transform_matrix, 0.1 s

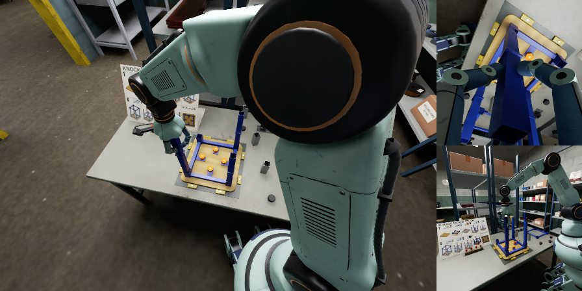R 385 273 295, -1 -1 -100, 91 -41 -1, 20, tips 0 -16 145, 17 9 146, -17 9 146. Base. Camera 42 196 783, 54 -12 -84, -21 -98 0
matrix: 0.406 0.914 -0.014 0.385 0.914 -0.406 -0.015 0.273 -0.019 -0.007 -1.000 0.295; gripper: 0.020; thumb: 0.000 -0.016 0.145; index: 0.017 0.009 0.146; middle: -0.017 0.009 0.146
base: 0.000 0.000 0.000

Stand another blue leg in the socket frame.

matrix: 0.408 0.913 -0.014 0.385 0.913 -0.408 -0.011 0.272 -0.016 -0.008 -1.000 0.296; gripper: 0.005; thumb: 0.000 -0.007 0.140; index: 0.001 0.002 0.138; middle: -0.001 0.002 0.138
